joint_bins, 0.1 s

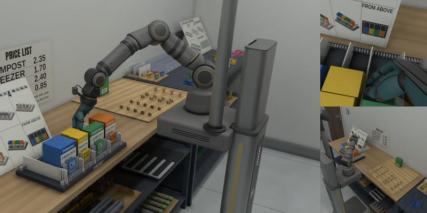R joints -24 46 35 87 -30 37 101, 371 439 114, -41 56 -72, 75 -25 -62, 5, tips 13 30 104, 18 48 106, 4 49 105. Torso joints 579. Base. Camera -457 1504 757, 40 -84 -36, -89 -45 6

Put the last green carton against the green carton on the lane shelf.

126 130 127 127 128 127 129 18 128 128 128 128 128 128 128 128 128 128 128 128 128
